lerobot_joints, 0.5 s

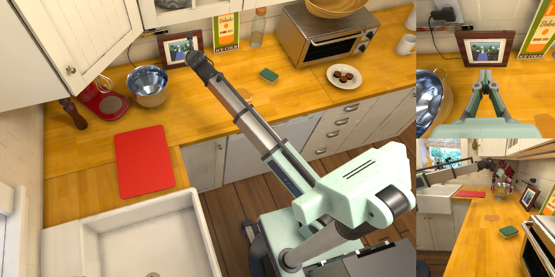R joints -25 105 164 164 -26 -53 -150, 932 319 1155, 84 0 -54, 1 -100 1, 0. Torso joints 585. Base. Camera -110 504 2097, 50 -13 -86, -27 -96 -1
{"j1.pos": -24.8, "j2.pos": 104.9, "j3.pos": 163.6, "j4.pos": 163.6, "j5.pos": -26.3, "j6.pos": -53.1, "j7.pos": -150.4, "grip.pos": 0, "t1.pos": 585.2, "forward.pos": 0.0, "left.pos": 0.0, "turn_left.pos": 0.0}

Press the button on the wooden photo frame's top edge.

{"j1.pos": -18.5, "j2.pos": 103.2, "j3.pos": 212.6, "j4.pos": 212.7, "j5.pos": -21.6, "j6.pos": -48.9, "j7.pos": -155.4, "grip.pos": 0, "t1.pos": 585.2, "forward.pos": 0.0, "left.pos": 0.0, "turn_left.pos": 0.0}
